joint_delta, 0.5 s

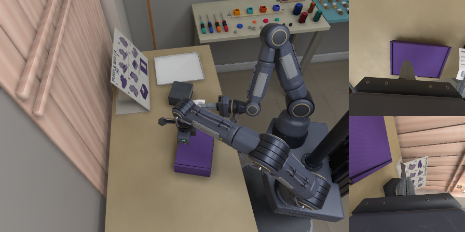R joints 4 31 21 142 21 -76 -124, 486 -153 954, 98 -3 -19, 19 0 98, 0. L joints -21 41 4 67 -21 81 30, 541 63 985, 0 0 -100, 1 -100 0, 0. Torso joints 440. Base. Camera 444 579 1928, 14 -55 -82, -98 -18 -5

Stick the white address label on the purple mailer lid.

R332586591438739453432499 L500500500501500499500500 B500500500
